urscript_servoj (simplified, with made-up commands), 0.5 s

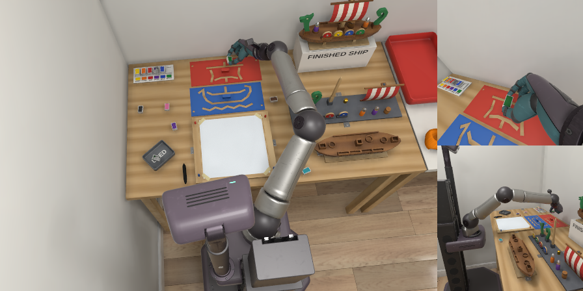R joints 35 54 48 59 10 45 -7, 740 27 94, -5 68 -73, 100 6 -1, 14, tips 15 27 124, 16 67 125, 7 45 63, -10 43 56, -22 42 51. Torso joints 474. Base. Camera -203 138 1283, 42 -2 -91, -11 -99 -3
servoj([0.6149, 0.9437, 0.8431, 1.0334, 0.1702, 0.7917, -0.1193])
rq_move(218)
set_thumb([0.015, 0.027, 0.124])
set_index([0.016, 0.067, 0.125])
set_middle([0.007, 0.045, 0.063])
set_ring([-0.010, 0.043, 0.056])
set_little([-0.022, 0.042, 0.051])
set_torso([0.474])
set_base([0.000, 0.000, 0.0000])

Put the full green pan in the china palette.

servoj([0.3256, 0.9214, 0.7230, 1.0321, 0.1336, 0.6007, 0.0920])
rq_move(255)
set_thumb([0.016, 0.039, 0.121])
set_index([0.017, 0.056, 0.122])
set_ring([-0.010, 0.044, 0.055])
set_little([-0.022, 0.042, 0.050])
set_base([0.000, 0.000, -0.0001])
